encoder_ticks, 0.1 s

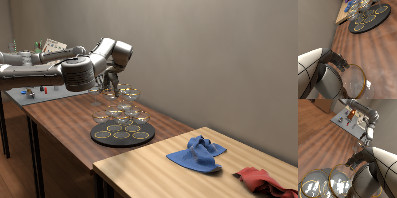R joints 82 54 -64 98 117 -66 -37, 634 -84 228, -1 0 -100, -8 100 0, 85, tips 10 0 134, 26 101 136, 7 100 135, -11 47 60. L joints 40 65 -29 91 93 -69 -33, 670 404 103, 0 0 -100, -57 82 0, 79, tips 11 -4 134, 25 -99 136, 7 -98 135, -11 -44 69. Torso joints 641. Base. Camera 217 -1542 696, 36 88 -32, 92 -38 0
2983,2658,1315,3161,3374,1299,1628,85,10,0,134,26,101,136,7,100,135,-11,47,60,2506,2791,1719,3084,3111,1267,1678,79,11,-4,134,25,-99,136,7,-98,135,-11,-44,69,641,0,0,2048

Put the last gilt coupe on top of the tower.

2997,2668,1328,3163,3387,1282,1637,100,9,-8,134,26,109,136,7,110,135,-11,45,65,2507,2793,1720,3085,3112,1265,1679,63,11,-21,134,25,-91,136,7,-90,134,-11,-44,66,641,0,0,2048
